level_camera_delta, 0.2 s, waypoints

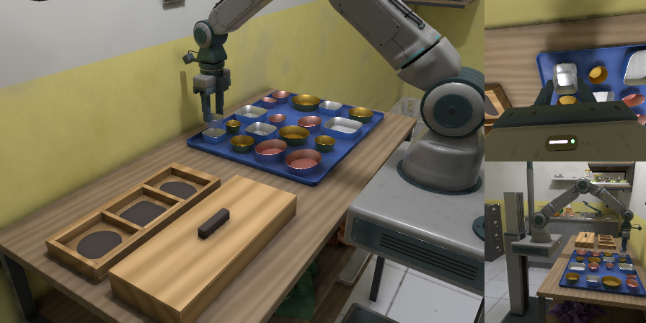R -81 453 1115, 0 100 0, 55 0 83, 47. Base. Camera 540, 0 48 88, 100 0 0

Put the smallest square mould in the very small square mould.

R500521500500500500492 B500500500
